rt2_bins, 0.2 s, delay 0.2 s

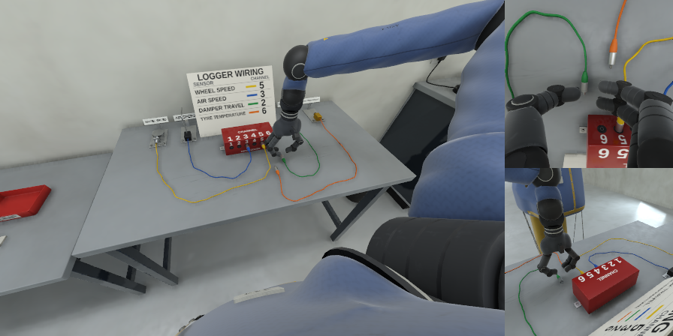R 609 -375 900, 0 1 -100, 16 99 1, 25, tips 0 -25 159, 15 23 160, -15 23 160. Camera 128 -37 1435, 62 -25 -74, -38 -93 0

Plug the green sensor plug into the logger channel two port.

0 128 128 128 128 128 128 213 128 128 128 128 128 128 128 128 128
